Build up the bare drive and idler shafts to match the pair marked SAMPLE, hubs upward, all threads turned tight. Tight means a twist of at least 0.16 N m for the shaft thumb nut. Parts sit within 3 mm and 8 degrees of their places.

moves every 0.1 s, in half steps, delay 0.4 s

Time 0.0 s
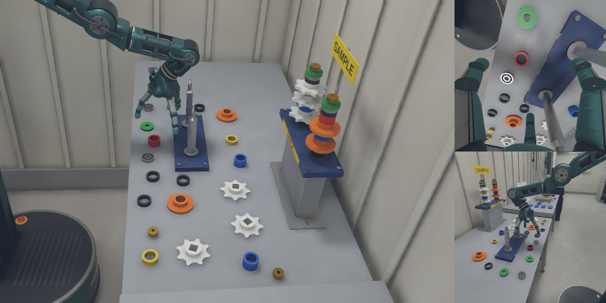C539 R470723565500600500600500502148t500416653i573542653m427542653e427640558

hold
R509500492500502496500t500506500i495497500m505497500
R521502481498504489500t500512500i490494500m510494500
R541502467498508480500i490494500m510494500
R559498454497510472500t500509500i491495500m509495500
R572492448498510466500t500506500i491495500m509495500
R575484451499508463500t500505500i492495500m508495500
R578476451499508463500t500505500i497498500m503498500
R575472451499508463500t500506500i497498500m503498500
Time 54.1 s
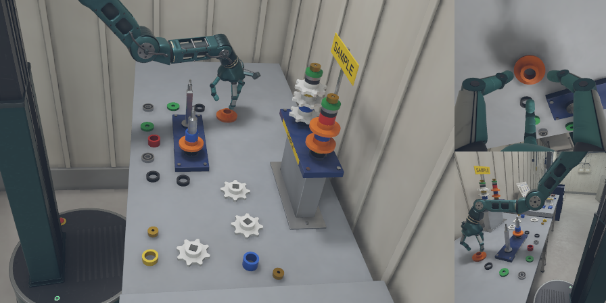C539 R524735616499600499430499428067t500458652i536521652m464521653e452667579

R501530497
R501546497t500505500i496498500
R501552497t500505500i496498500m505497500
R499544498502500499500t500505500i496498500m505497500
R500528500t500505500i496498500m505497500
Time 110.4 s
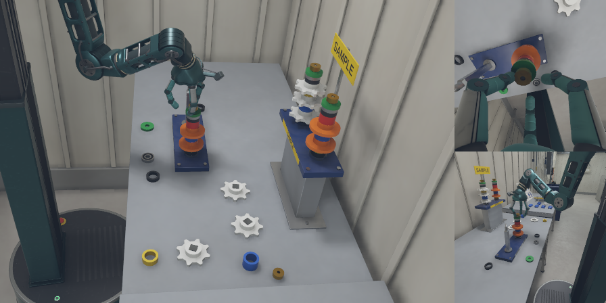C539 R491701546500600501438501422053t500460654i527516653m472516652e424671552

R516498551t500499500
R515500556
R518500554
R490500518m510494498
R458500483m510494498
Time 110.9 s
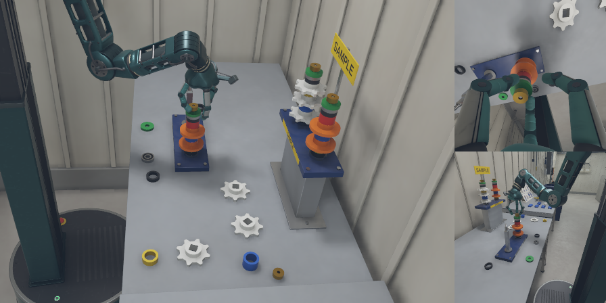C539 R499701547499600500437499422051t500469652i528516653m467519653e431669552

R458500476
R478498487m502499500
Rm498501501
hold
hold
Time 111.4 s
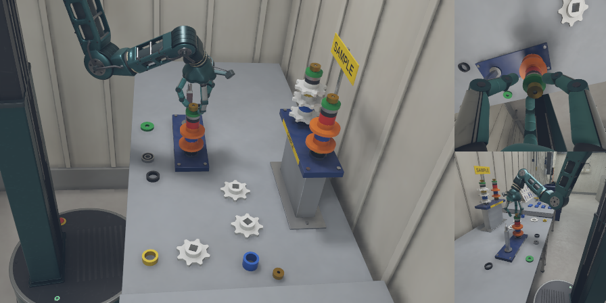C539 R495701551500600500437500422046t500468652i528516653m474515652e426671554

hold
hold
R499500498
hold
R503502501
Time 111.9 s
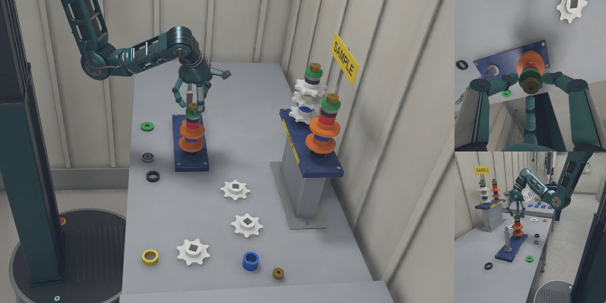C539 R494701551500600500437500422048t500468652i528516653m473516653e425671554

hold
hold
R469502495
R444502489
R467502480
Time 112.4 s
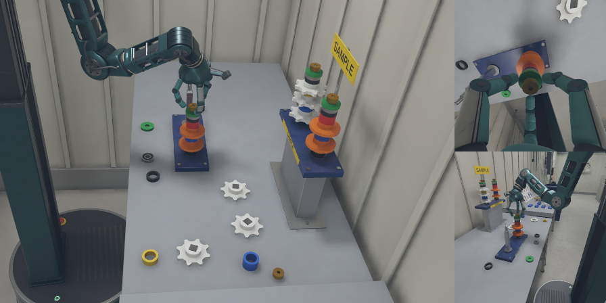C539 R494701551500600500437500422048t500468652i528516653m473516653e426671554

R514500473
R538502461
R542502454t500507499
R544502472t500510498
R543500502t500510498
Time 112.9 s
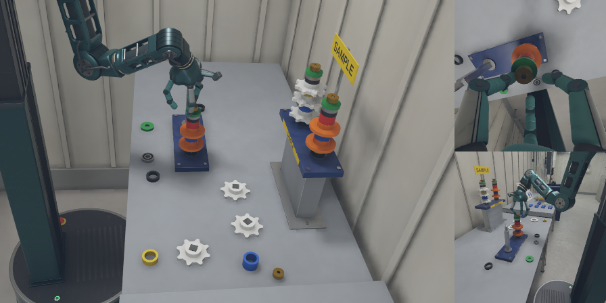C539 R488701548500600501438501422051t500462653i528516653m473516653e422671554

R529498534t500502500
R514498552t500499501
R514498559t500497501
R521498559t500498500m506497498
R504500546m510494498
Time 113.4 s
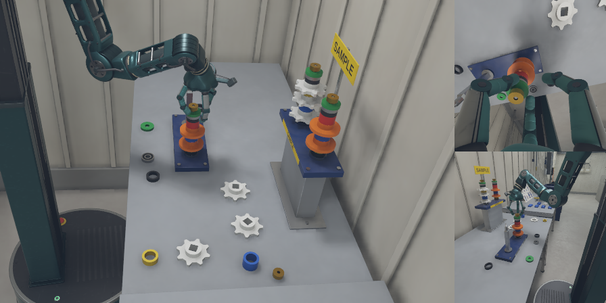C539 R499702545499600500437500422046t500471652i528516653m472516653e430669551

R476502530m509495498
R453502507m502499500
R446498488
R445498486m498501500
R441500491
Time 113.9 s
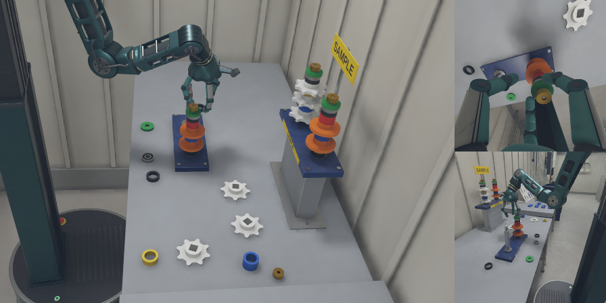C539 R498702558499600500437500422047t500468652i528516653m474515652e428670555

R460500480i490494498
R486500462i490494497
R516500456i497498499
R535502461i501500500
R541502459
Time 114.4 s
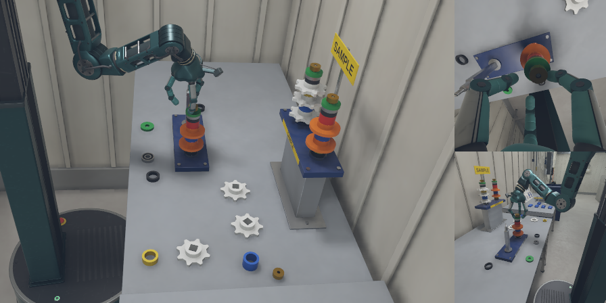C539 R486701553500600500437500422048t500468652i528516653m472516652e418672556

R540500453
R540502474t500509498
R541500506t500508498
R529498537t500502500
R516498551t500499500
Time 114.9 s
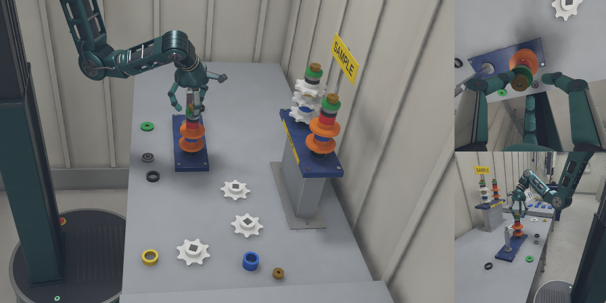C539 R493701544500600500437500422051t500463653i527516652m472516652e426670551

R515500556t500498501
R520500558m507496499
R502500547m511494498
R474502531m510494498
R454502509m503498499
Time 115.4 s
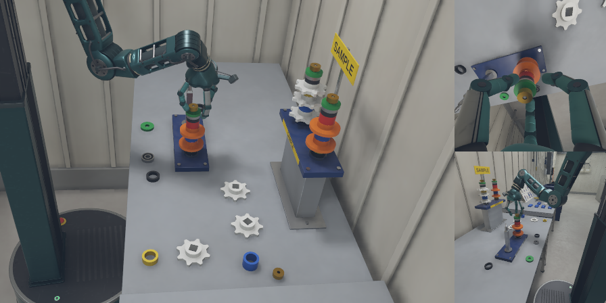C539 R499701550499600500437499422054t500468652i528516652m463521654e431669553

R447498489m499500500
R445498486
R443502490
R484502481i490494498
R534500471i489494498
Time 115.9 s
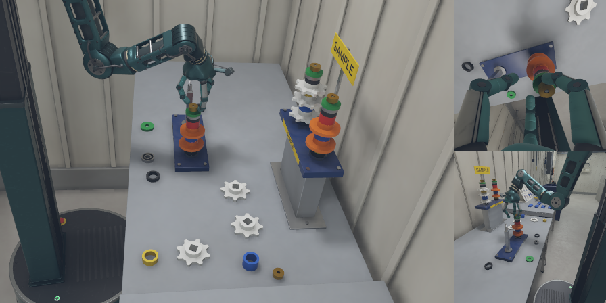C539 R494701556501600500438501422052t500468653i534520654m474515652e424671555

R543500475i492496498
Ri498499499
Ri501501500
hold
Ri502501501
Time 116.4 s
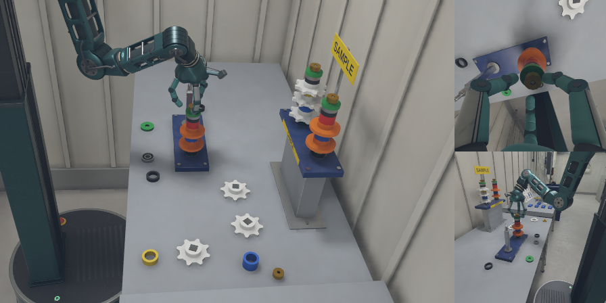C539 R493701551500600500437500422046t500468653i526515652m473516652e425671554

R498498501
Rt500506500i497498501m504498501
Ri496498500m504498500
Rt500506500i495497500m504498500
Rt500506500i495497500m505497500
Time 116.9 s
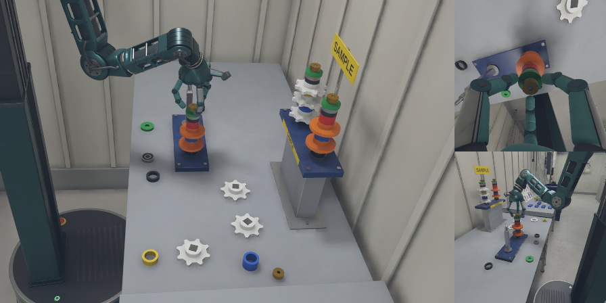C539 R494701551500600500437500422047t500468653i527516652m473516652e425671554

Rt500506500i495497500
Rt500506500i495497500m504497500
Rt500506500i495497500m505497500
Rt500501500i495497500m505497500
Rt500505497i494496497m506496497
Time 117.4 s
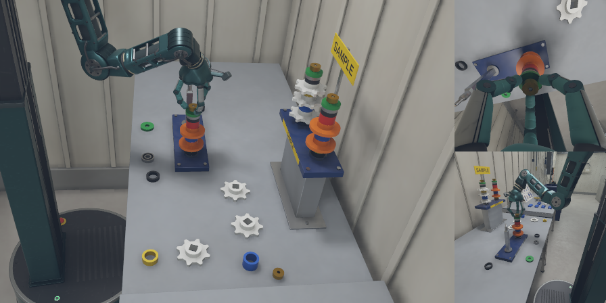C539 R494701551500600500437500422032t500477653i521512653m478513653e425671554

Rt500515492i482490489m518489489
Rt500524487i472484481m528484481
Rt500526486i470483478m531482478
R500500500500512500500
R498498501500532500500
R497498499500546500500t500523487
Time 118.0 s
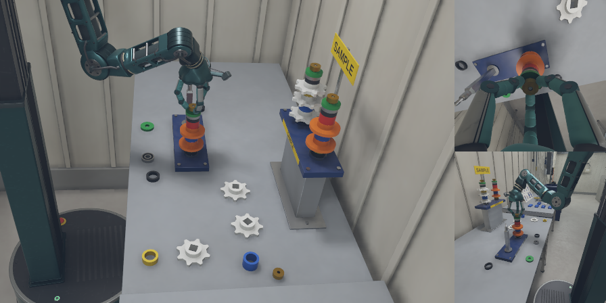C539 R494702551500600500437500422025t500481652i517510652m481511652e425671554

R497498499500552500500
R498498501499542498500
R498498501499522498500
hold
hold
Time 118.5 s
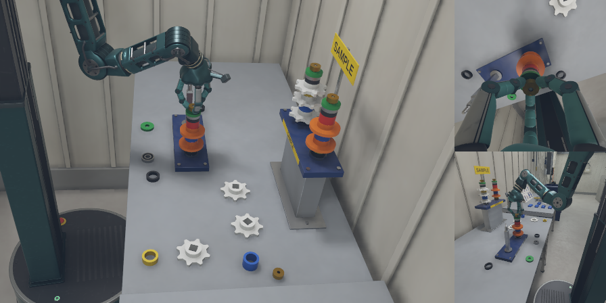C539 R494702551499600501418500443023t500482652i517510652m482511652e422671555

R498498501500522500500
R498498501500544500500
R498498501500554500500
R498498501500552500500
R500498500500534500500
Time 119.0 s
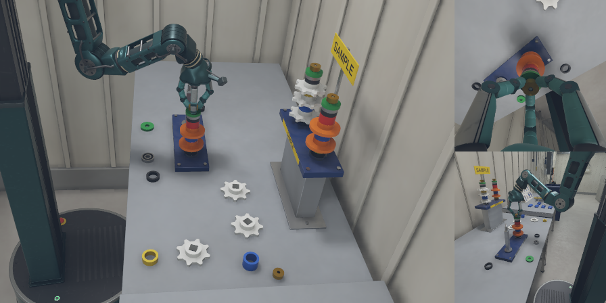C539 R494702551500600500412500452023t500482652i517510652m482511652e420672556

hold
hold
hold
hold
R497500499t500517491i476487485m524487485
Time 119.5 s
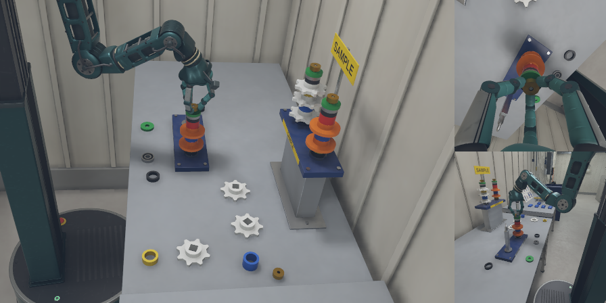C539 R494702551500600501401500486023t500482652i518510652m482511652e418672557

Rt500506497i491495496m509495496
Rt500499500i500500501m499500500
Rt500499500i501500500
R497498499t500498500i501501500m499501500
R498494501t500498499i501501499m499501499
R500478500t500494500i504503500m495503500
R501460506500496500500t500487500i509505500m490506500
R498454529500486500500t500482501i513508500m486508501
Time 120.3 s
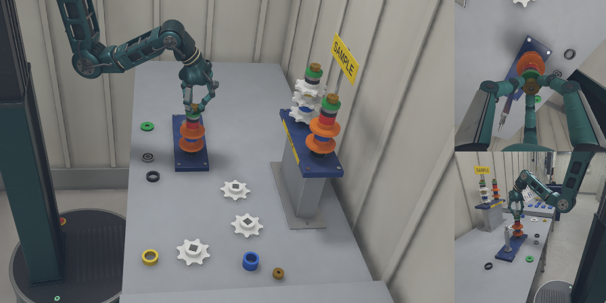C539 R494701551500600500401500487028t500480652i520512653m480512652e418672557

R497462558500476500500t500487500m490506500
R495478586500468500500
R498494606500464500500m498501500
R498504615501464502500
R498512615501464502500
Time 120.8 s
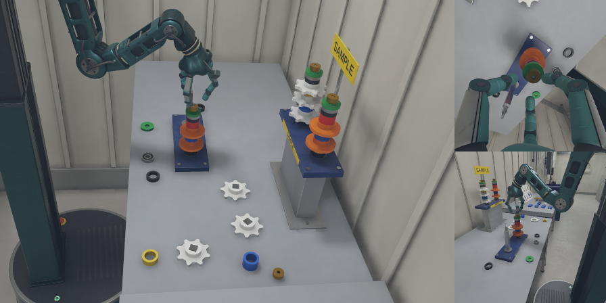C539 R494693557500600500402500478058t500462653i531518652m468519652e421672558

R504524612500464500500
R511536605502464499500
R519554595503466501500
R523570586503468501500
R519582579502468499500
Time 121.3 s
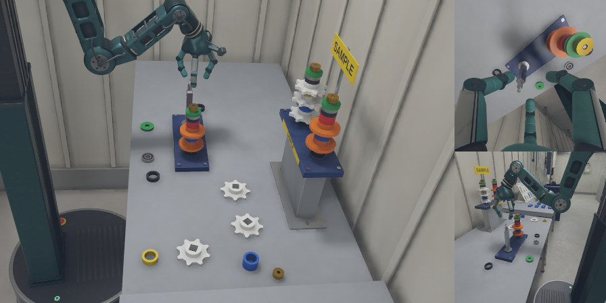C539 R494694586500600499415499448062t500461652i534520652m466520652e424671564

R513586576502468499500
R510588576503468498500
R507588575503468498500
R506588573502470499500
R506582569502472499500
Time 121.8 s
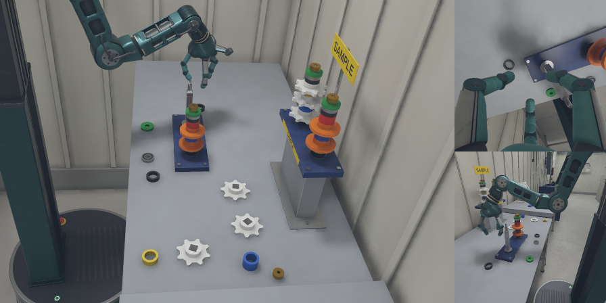C539 R498713609499600499434498425062t500461652i534520652m466520652e428669569

R507566554502476499500
R504546535502484499500
R503522517
hold
R500500500502500499500
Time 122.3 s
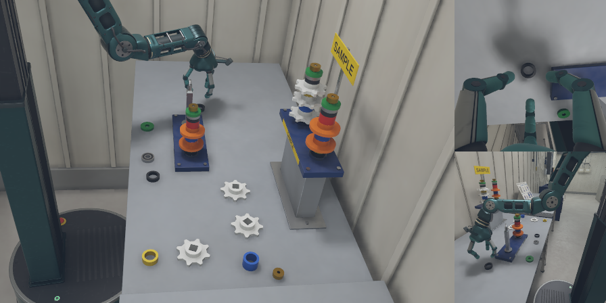C539 R499734627499600499457499410062t500461652i534520652m466520652e437665578

hold
R501504497
R501516497t500503500i495497499m505497499
R499530498t500501500i499499500m501500500
R500544500502500499500t500504500i494497499m506497499
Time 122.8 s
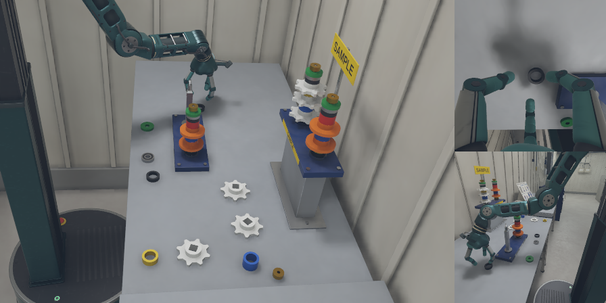C539 R500737629500600500459500409062t500461652i534520652m466520652e438664579

R500552500t500499500i501501500m498501500
R500546500
R500530500
R500514500i502501501
hold
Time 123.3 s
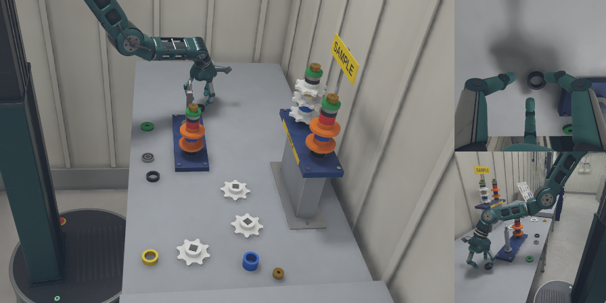C539 R500747629500600500459500409056t500463652i531518652m469518652e441663580

hold
hold
R500500500
hold
Rt500511501i492495500m507496501
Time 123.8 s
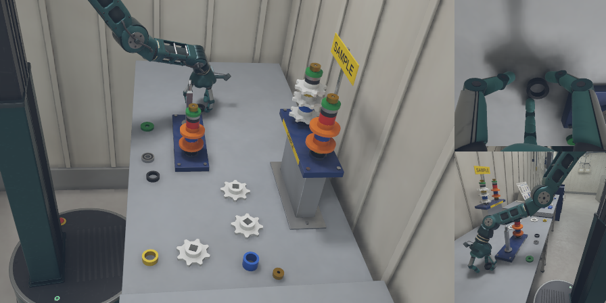C539 R500749629500600500459500409061t500461652i534519653m467519652e443662582

hold
Rt500511500i491495499m508496500
Ri495497500m506497500
Ri493496499m509495499
Ri491495499m509495499
Ri489494497m511494497
Ri488493496m513493496
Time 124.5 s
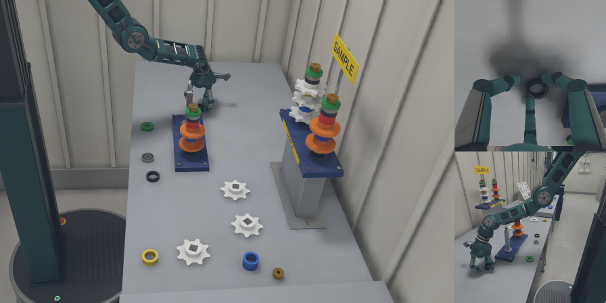C539 R500749629500600500459500409044t500473653i527516653m472516653e443662582

Ri487493495
Rm513493495
hold
hold
hold
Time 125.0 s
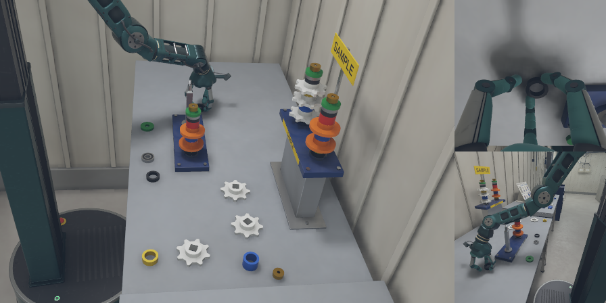C539 R500749629500600500459500409042t500474652i527515654m474515654e443662582

R500486500
R499466498
R498438489
R495418480
R491406468500502500500
R488402460500504500500
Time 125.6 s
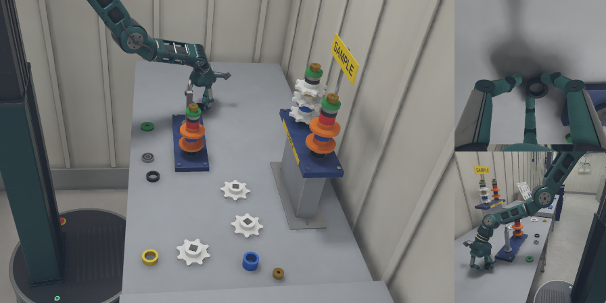C539 R500746629500600500459500409041t500474652i526515654m474515654e441663580

R487402454498504501500
R489404453498504501500
R488406452499504503500
R486406448499504503500
R486408445498504501500
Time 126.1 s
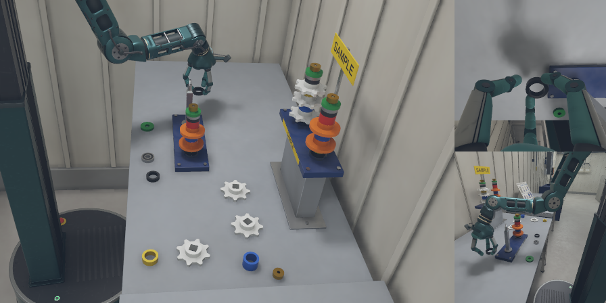C539 R497722620501600501458501409041t500474652i526515654m474515654e431668573

R486414441498504501500
R486438436498504501500
R488466433499504503500
R491494442
R496508458498502501500
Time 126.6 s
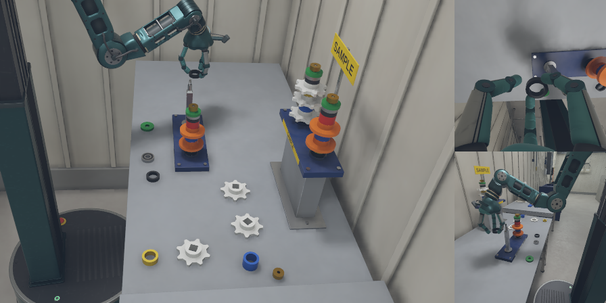C539 R493698607501600501454501411041t500474652i526515654m474515654e429669568

R498510478
hold
hold
hold
hold
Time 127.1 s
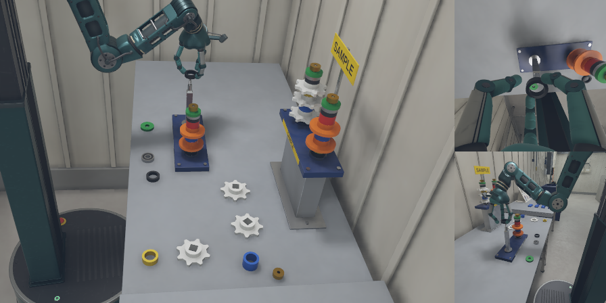C539 R491695594500600501452501412041t500474652i526515654m474515654e427670564

R500500500
hold
R498500501
hold
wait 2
R502512499
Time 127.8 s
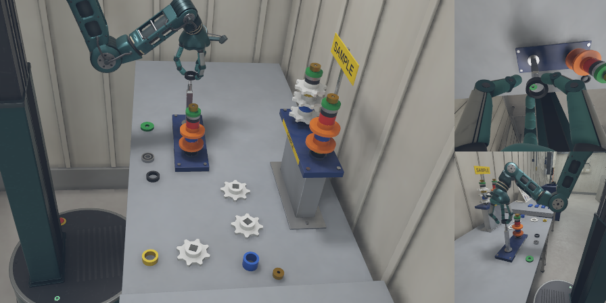C539 R491695594500600500452500412041t500474652i526515654m474515654e427670564

R503526498
R502538499
R500544500
R499548498
R500548500498500501500
R500548500495500503500
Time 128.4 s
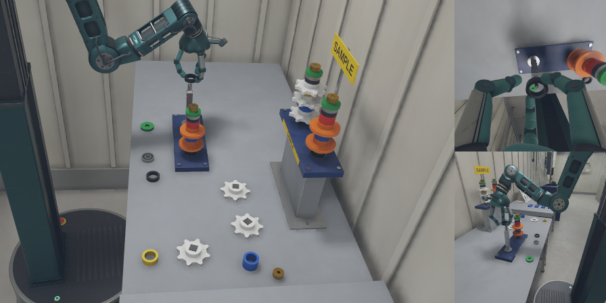C539 R491700594500600500452500412041t500474652i526515654m474515654e425671564

R501548502488500507500
R502542503482500508500
R502534503477500512500
R502530503473500514500
R502528503474500515500
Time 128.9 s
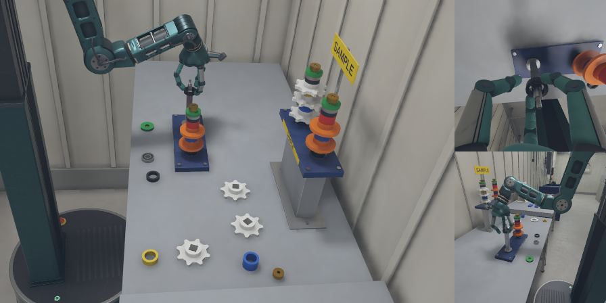C539 R491714594496600494452493413041t500474652i526515654m474515654e423671564

R502530503473500514500
R502536503475500513500
R501554502483500507500
R502570499491500505500
R500574500493500504500
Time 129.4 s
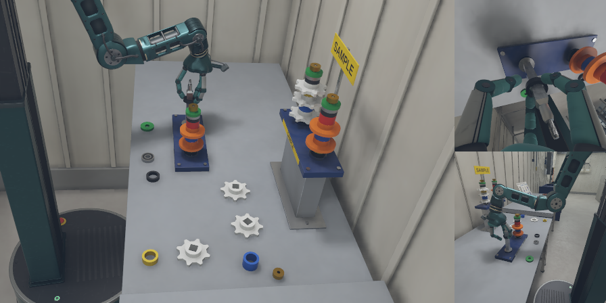C539 R491721594484595473454469417041t500474652i526515654m474515654e432669570

R500566500495500503500
R499548498497498502500
R500530500
R500516500499500498500
hold
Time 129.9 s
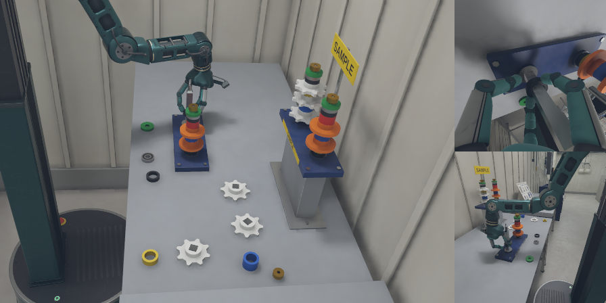C539 R491738594478590463456457421041t500474652i526515654m474515654e437666574

hold
hold
Ri494496498m506496498
Ri499500500m501500500
Rt500499500i501500500m499500500
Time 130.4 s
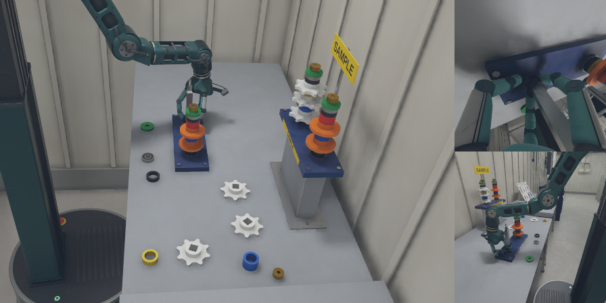C539 R491742594479590462457456421041t500474652i526515654m474515654e438665575

R501496497t500498500i501501500m499501500
R500476500503500498500t500497500i502501500m498501500
R500452500507500496500t500496500i502501500
R499424498508500498500t500491500i506504499m494503499
R499406498506500499500t500488500i508505499m492505499
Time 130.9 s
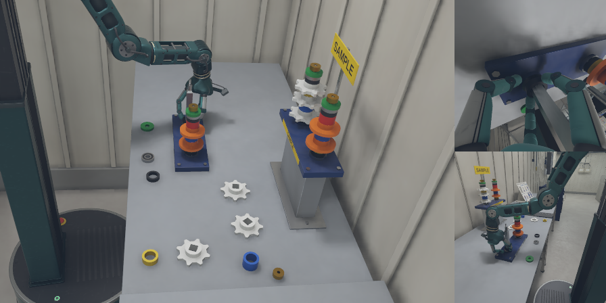C539 R491742594479590462457456421044t500473652i528516654m472516654e438665574

R499420498514500492500t500490500m493504499
R499442498525500487500i504502499m496502499
R497456495530500484500
R500460496532500483500
R498460497532500483500
